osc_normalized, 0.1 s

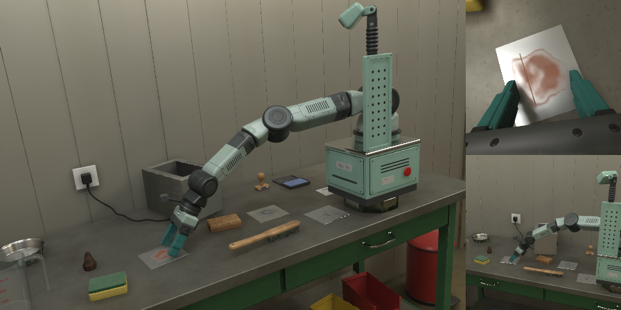R 102 746 920, 2 60 -80, 100 -3 1, 70. Camera -965 1005 1477, 87 -42 -25, -45 -89 -9

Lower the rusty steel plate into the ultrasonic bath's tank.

[-0.119, -0.050, 0.000, -0.002, -0.001, 0.022, -0.49]
